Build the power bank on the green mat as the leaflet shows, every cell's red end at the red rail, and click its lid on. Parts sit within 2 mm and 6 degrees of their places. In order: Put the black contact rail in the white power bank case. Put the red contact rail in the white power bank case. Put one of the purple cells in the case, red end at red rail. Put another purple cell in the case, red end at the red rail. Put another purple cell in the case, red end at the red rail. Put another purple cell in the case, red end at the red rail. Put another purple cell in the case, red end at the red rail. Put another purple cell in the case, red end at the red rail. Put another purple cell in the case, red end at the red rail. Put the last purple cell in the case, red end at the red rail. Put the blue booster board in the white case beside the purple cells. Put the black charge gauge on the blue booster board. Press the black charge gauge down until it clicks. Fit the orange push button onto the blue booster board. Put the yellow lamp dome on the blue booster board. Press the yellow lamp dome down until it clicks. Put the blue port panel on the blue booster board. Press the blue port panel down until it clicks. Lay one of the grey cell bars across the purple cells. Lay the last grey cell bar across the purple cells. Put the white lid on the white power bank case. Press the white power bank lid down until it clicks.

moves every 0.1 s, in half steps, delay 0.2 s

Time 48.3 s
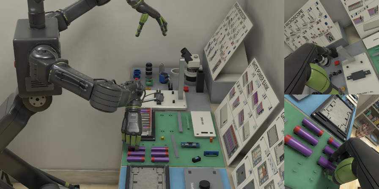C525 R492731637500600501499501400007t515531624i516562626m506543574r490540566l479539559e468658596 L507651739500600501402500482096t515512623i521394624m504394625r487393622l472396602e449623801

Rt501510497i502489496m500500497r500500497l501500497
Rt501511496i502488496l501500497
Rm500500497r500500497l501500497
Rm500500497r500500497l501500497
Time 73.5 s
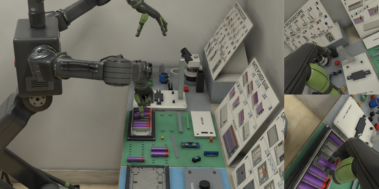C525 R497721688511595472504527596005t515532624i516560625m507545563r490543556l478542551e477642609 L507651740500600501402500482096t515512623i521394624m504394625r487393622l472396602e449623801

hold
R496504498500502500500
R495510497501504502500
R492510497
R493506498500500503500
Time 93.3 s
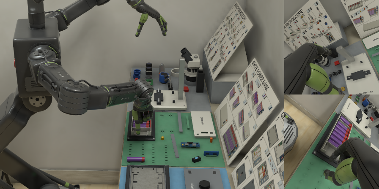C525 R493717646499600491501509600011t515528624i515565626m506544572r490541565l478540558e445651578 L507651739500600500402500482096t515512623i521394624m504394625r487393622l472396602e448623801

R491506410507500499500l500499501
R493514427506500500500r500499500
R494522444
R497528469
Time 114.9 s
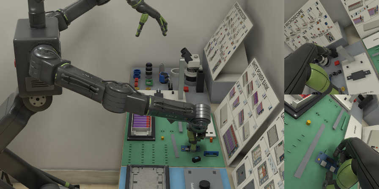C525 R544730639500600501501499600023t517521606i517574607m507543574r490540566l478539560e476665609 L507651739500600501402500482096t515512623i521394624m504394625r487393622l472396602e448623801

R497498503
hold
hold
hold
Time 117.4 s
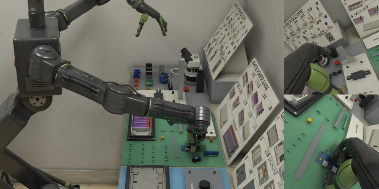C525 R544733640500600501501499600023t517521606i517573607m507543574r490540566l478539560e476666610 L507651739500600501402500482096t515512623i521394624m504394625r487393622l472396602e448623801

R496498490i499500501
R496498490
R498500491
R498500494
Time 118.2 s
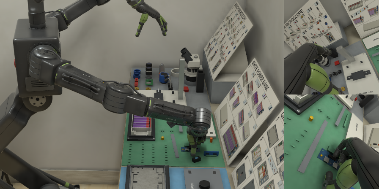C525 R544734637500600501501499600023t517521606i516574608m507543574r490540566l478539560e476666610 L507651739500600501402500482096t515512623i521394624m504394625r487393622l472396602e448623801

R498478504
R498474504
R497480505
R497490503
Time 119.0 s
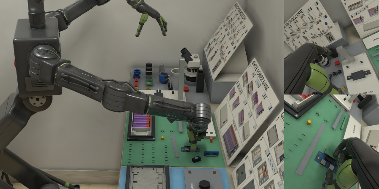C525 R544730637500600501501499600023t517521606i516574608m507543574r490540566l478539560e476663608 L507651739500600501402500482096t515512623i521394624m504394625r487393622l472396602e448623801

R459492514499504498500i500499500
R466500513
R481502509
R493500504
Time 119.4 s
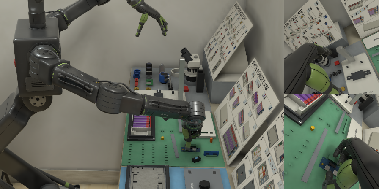C525 R538729639500600500502500600022t517521606i517573607m507543574r490540566l478539560e471661600 L507651739500600501402500482096t515512623i521394624m504394625r487393622l472396602e448623801

hold
hold
R498512501
R497528503
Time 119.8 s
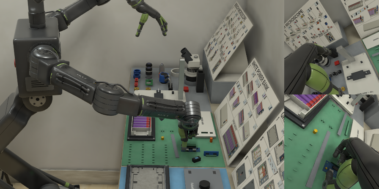C525 R536729640500600500503500600021t517522606i517573608m507543574r490540566l478539560e469661598 L507651739500600501402500482096t515512623i521394624m504394625r487393622l472396602e448623801

R497530503
R498522501500500500500
R498510501
hold
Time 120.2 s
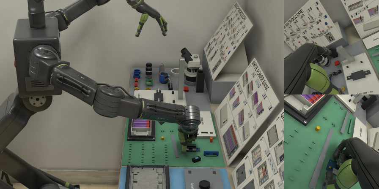C525 R536734640500600500503500600021t517522606i517573608m507543574r490540566l478539560e469664599 L507651739500600501402500482096t515512623i521394624m504394625r487393622l472396602e448623801

R496500501
hold
hold
Rt500504501i500496501
Rt500504500
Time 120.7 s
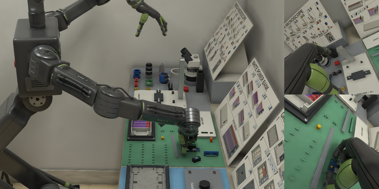C525 R536735640500600501503499600021t517522606i517572607m507543574r490540566l478539560e470665600 L507651739500600501402500482096t515512623i521394624m504394625r487393622l472396602e448623801

Rt500504500i500495500
Rt500503500i500495500
Ri500495500
Rt500498500i500500501
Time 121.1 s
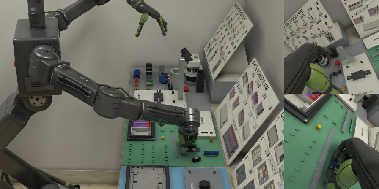C525 R536736641500600501503499600015t517526606i517567607m507543574r490540566l478539560e470665600 L507651739500600501402500482096t515512623i521394624m504394625r487393622l472396602e448623801

Rt500501499i500498499m500500498r500500499l500500499
Ri500497499m500500497r500500497l501500497
Rt501504499i501496499m500500497
R497498500t500503499m500500497r500500497l501500497
Rm500500497r500500497l500500498
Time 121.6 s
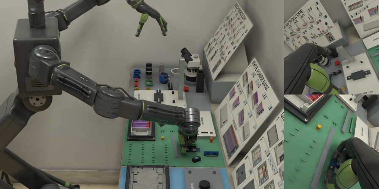C525 R536736641500600501503499600015t517525606i517566607m507544573r490540565l479539558e470665600 L507651739500600501402500482096t515512623i521394624m504394625r487393622l472396602e448623801

Rm500500497r500500497l500500498
Rm500500497r500500497l500500498
hold
R497498497500504500500m500500497r500501498l500501498
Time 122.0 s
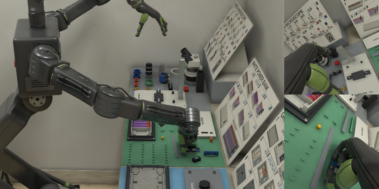C525 R536735640500600501503500600014t517526607i518567608m507544569r490540561l479539555e470665600 L507651739500600501402500482096t515512623i521394624m504394625r487393622l472396602e448623801

R499496496500508500500
R498496491500514500500
R498496489500522500500m500501499r499501499l500501499
R498496486500526500500
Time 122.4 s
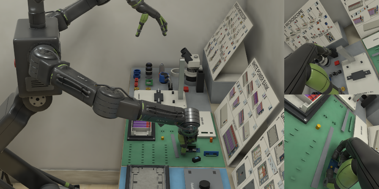C525 R536735640499600501506499600014t517526607i518567608m507544565r491541558l479540553e469665599 L507651739500600501402500482096t515512623i521394624m504394625r487393622l472396602e448623801

R501498483499528498500
R504500483499528498500
R504504486499524498500
R502506490498514501500
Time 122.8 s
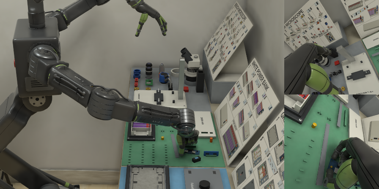C525 R535735637500600501523499597014t517526607i519567608m507545564r490541558l478541552e465664594 L506650739500600500402500482096t515512623i521394624m504394625r487393622l472396602e448623801

R499506496
hold
hold
R497500500
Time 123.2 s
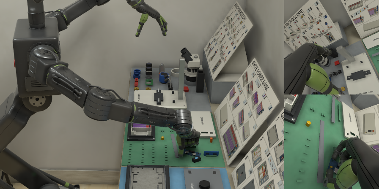C525 R536734636500600501534499594014t517526607i518567608m507545564r490541558l478541552e463663592 L507651739500600501402500482096t515512623i521394624m504394625r487393622l472396602e448623801

R497494500500502500500
R498492504500510500500
R498490507500520500500
R498490507499528498500e488482486
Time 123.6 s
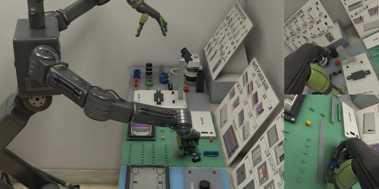C525 R536734635500600502534499594014t517526607i518567608m507545564r490541558l478541552e463663592 L507651739500600501402500482096t515512623i521394624m504394625r487393622l472396602e448623801

R498494507499532498500e490482488
R499496508500534500500
R499498508500536500500
R499498508500536500500
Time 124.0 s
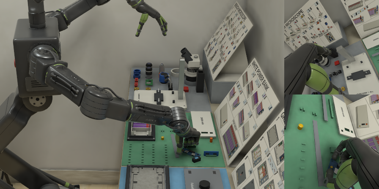C525 R536733636500600501552499586014t517526607i518567608m507545564r490541558l478541552e460660589 L507650739500600501402500482096t515512623i521394624m504394625r487393622l472396602e448623801

R498498507500532500500
R498496504500518500500
hold
hold
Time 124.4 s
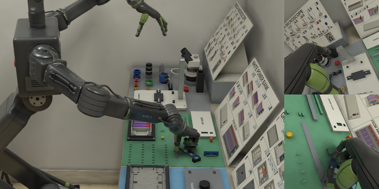C525 R537734638500600501572499570014t517526607i518567608m507545564r490541558l478541552e458657587 L507651739500600501402500482096t515512623i521394624m504394625r487393622l472396602e448623801

hold
Rt500501499i500497499
Rt499500500i500499500
Rt500498500i500502500
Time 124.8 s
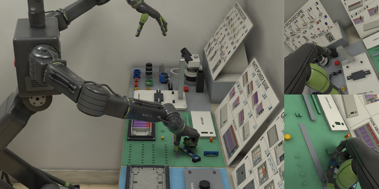C525 R537733638500600501574499568014t517526607i518567608m507545564r490541558l478541552e458657587 L507651739500600501402500482096t515512623i521394624m504394625r487393622l472396602e448623801

Rt500495501i500505500
R497494500t500495500i500506500m500500501r500500501l500500501
R497488500i499504500m500499505r500500503
R500478497m500499507r500500504l501497503
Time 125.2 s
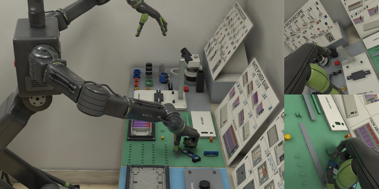C525 R537733638500600501573499568018t517524607i518569608m507545564r490541558l478541552e458657587 L507651739500600501402500482096t515512623i521394624m504394625r487393622l472396602e448623801

R508472493m500499507l501498504
R515476484t500501500r500500502l500499502
R520488477m500500503r500500502l500500502e512498508
R520498477498502501500r500500502l500500502
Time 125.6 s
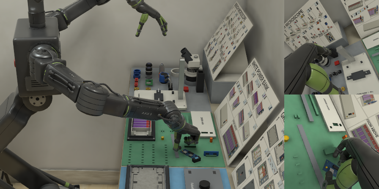C525 R537730637500600501573499568022t517521607i517572608m507543571r490541561l479539555e458656587 L507651739500600501402500482096t515512623i521394624m504394625r487393622l472396602e448623801

R515502484r500500502
R506502492r500500502l501500502
hold
Rl500500502
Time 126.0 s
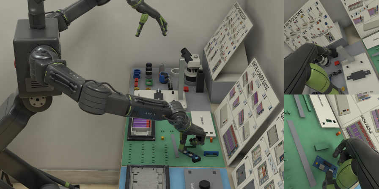C525 R542729632499600501574500567021t517521607i517572608m507543574r490541564l478539558e460656588 L507651739500600501402500482096t515512623i521394624m504394625r487393622l472396602e448623801

Rr500499501l500500501
R497498503
R497512503499498498500
R495524504499496498500
R495526504
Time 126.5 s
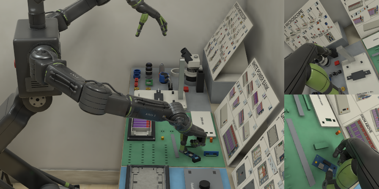C525 R542730632499600501574500567021t517522607i517572608m507543574r490540566l479539560e460656588 L507651739500600501402500482096t515512623i521394624m504394625r487393622l472396602e448623801

R497520503
R497510500
hold
R497500500500500500500
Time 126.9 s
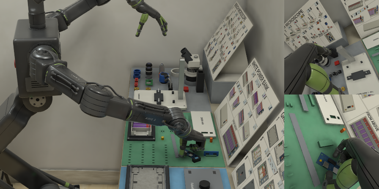C525 R542735632500600500573500569021t517522607i517572608m507543574r490540566l479539560e460659589 L507651739500600501402500482096t515512623i521394624m504394625r487393622l472396602e448623801

hold
hold
Rt500505499i500495500
hold
Rt500504500
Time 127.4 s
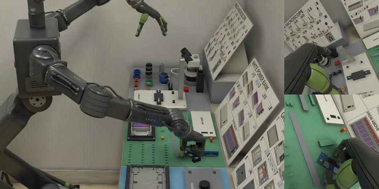C525 R542735632500600501573499569021t517522607i517572607m507543574r490540566l479539560e460659589 L507651739500600501402500482096t515512623i521394624m504394625r487393622l472396602e448623801

Rt500502500i500496500
Ri500496500
Rt500498500i500499500
Rt500501499i500498499m500500498r500500498l500500498
Rt500502499m500500497r500500497l501500497
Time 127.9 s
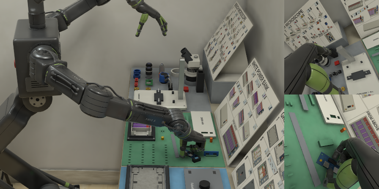C525 R542735632500600501573500569014t517526607i517567608m507543574r490540566l479539560e460659589 L507651739500600501402500482096t515512623i521394624m504394625r487393622l472396602e448623801

R498500501t500504499i500496499m500500497r500500497
Rm500500497r500500497l501501497
Rm500500497r500500497
Rm500500497l500500498
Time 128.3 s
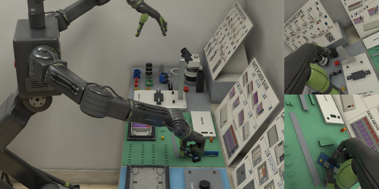C525 R542736632500600500573500569014t517526606i517567607m507543571r490540563l479539557e460659589 L507651739500600501402500482096t515512623i521394624m504394625r487393622l472396602e448623801

Rm500500497r500500497l500500498
hold
Ri501496499m500500497r500501498l500501498
R498494501
R498482501
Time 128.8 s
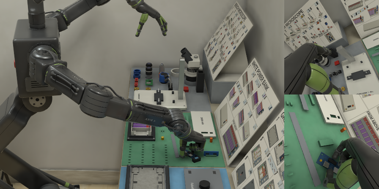C525 R542736632500600500573500569014t517526606i517567607m507543567r490540559l479540554e461659589 L507651739500600501402500482096t515512623i521394624m504394625r487393622l472396602e448623801

R497468503m500501499r500501499l500501499
R492446507502496499500
R485432510503490497500
R467430523508482493500
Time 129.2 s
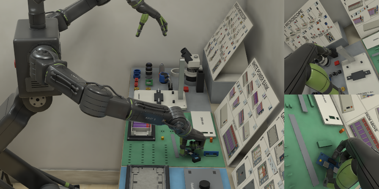C525 R542734632500600500573500569014t517526607i518567608m507543565r490541558l478541552e460658588 L507651739500600501402500482096t515512623i521394624m504394625r487393622l472396602e448623801

R446438539510472494500
R430458550515464493500
R419478557518460493500
R416492559519456494500
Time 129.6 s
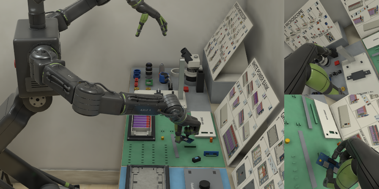C525 R537721636503600504565495576014t517526607i518567608m507544564r490542557l478541552e454655583 L507651739500600501402500482096t515512623i521394624m504394625r487393622l472396602e448623801

R416498562517456496500e484506490
R418500561519456497500
R421500558518458500500
R427506553516464500500
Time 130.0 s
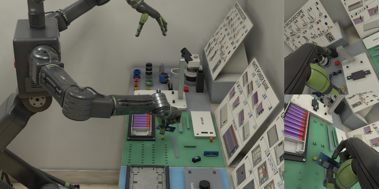C525 R518716649505598519535480592014t517526607i518567608m507544564r490542557l478541552e447656579 L507651739500600501402500482096t515512623i521394624m504394625r487393622l472396602e448623801

R436512548514472501500
R449522539511478501500
R462528530508482501500
R478530517504488502500
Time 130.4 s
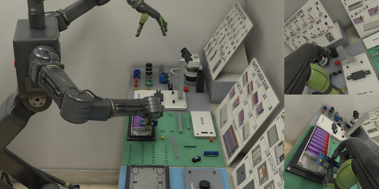C525 R502718661498595531510469595014t517526607i518567608m507544564r490542557l478541552e446659579 L507651739500600501402500482096t515512623i521394624m504394625r487393622l472396602e448623801

R490528506
R496518501
R498504501
hold
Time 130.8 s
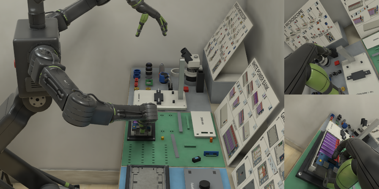C525 R496724665495594535502466594014t517526607i518567608m507544564r490542557l478541552e448662580 L507651739500600501402500482096t515512623i521394624m504394625r487393622l472396602e448623801

hold
R498502501
R499508498497502500500
R499512498
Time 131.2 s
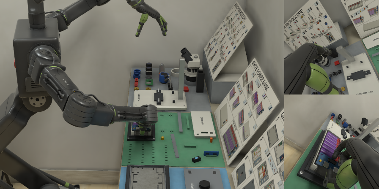C525 R496725665495594535502466594014t517526607i518567608m507544564r490542557l478541552e448662581 L507651739500600501402500482096t515512623i521394624m504394625r487393622l472396602e448623801

R497512500
R497510503
R498506501
hold
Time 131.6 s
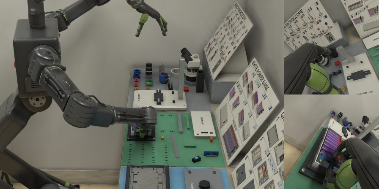C525 R496728665495594534502467594014t517526607i518567608m507544564r490542557l478541552e448663581 L507651739500600501402500482096t515512623i521394624m504394625r487393622l472396602e448623801

hold
hold
Rt500501499i500498499
Rt501500500i500499500
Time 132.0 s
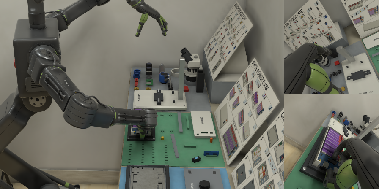C525 R497729665495594534502467594014t517526607i518567608m507544564r490542557l478541552e449664581 L507651739500600501402500482096t515512623i521394624m504394625r487393622l472396602e448623801

Rt500498500i500502500
R498496501t499495501i500505500
R498492501t499495500
R498486501i499504500m500499505r500498503l501498503
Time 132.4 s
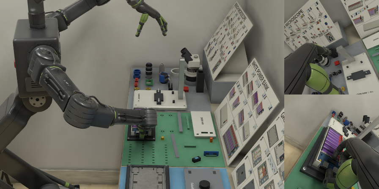C525 R496729665495594534502467594015t518526607i518567608m507544564r490542557l478541552e449663581 L507651739500600501402500482096t515512623i521394624m504394625r487393622l472396602e448623801

R500472500500502500500m500500506r500497503e496486495
R506456495500504500500m500500506r500499506l500499506e495478494
R524452476496514498500m500500505l500500504
R544458456492526499500r500500503l500500503
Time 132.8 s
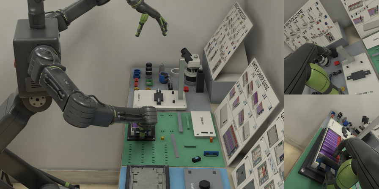C525 R497726665495594534503467594022t517521607i517572608m507544568r490540560l479540554e448662581 L507651739500600501402500482096t515512623i521394624m504394625r487393622l472396602e448623801

R561472442489538502500m500500503r500500502l500500502
R570486434486544502500r500500502
R574494433486548502500
R574496433484552503500
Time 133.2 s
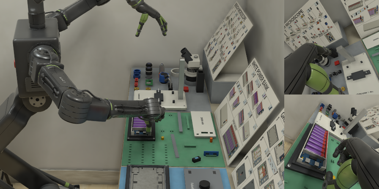C525 R506718656501596529520472594022t517521607i517573608m507544573r490539564l478539558e445658578 L507651739500600501402500482096t515512623i521394624m504394625r487393622l472396602e448623801

R573496434484554506500
R573498434484554506500
R573498434485552507500e526484512
R573498437488548508500e533482517
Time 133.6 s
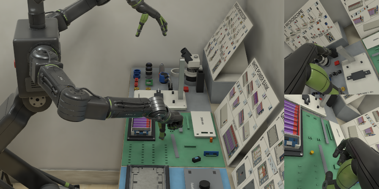C525 R523717640506598516555483582022t517521607i517573608m507544574r490540566l478540559e445656578 L507651739500600501402500482096t515512623i521394624m504394625r487393622l472396602e448623801

R571504439488544508500
R562512444490538506500
R547522457491530505500
R532534470494522505500
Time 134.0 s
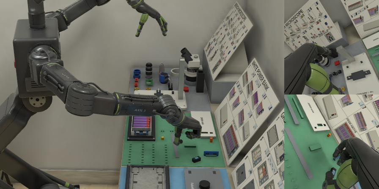C525 R539718626503600506582494557022t517521607i517573608m507544574r490540566l478540559e451653582 L507651739500600501402500482096t515512623i521394624m504394625r487393622l472396602e448623801

R518536484495512504500
R505530496497506500500
R498516501
R497504503
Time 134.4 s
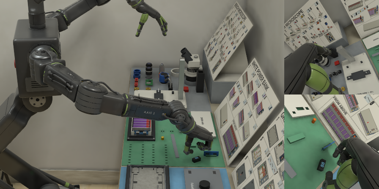C525 R548725618499600501590500543022t517521607i517573608m507544574r490540566l478540559e457655586 L507651739500600501402500482096t515512623i521394624m504394625r487393622l472396602e448623801

hold
hold
R496508511
R494518518
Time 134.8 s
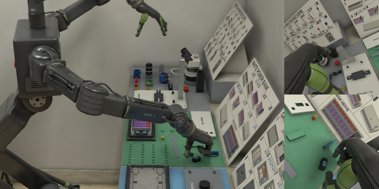C525 R548728618500600501591500542022t517521607i517573608m507544574r490540566l478540559e458655586 L507651739500600501402500482096t515512623i521394624m504394625r487393622l472396602e448623801

R493522514
R495518507
R497510503
hold
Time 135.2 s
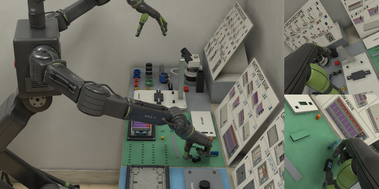C525 R547732621500600501591500542022t517521607i517573608m507544574r490540566l478540559e458656587 L507651739500600501402500482096t515512623i521394624m504394625r487393622l472396602e448623801

hold
Rt501505500i501495500
hold
Ri500495500
R497496500t500502500i500495500
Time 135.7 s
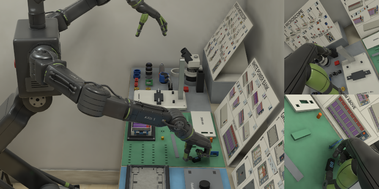C525 R547733621500600501591500542019t517523607i517570608m507544574r490540566l478540559e459657587 L507651739500600501402500482096t515512623i521394624m504394625r487393622l472396602e448623801

Ri500495500
Rt499498500i500499500
Rt499501498i500498498m500500499r500501499l501500499
Rt500503498i501497498m500500497r500500497l501500497
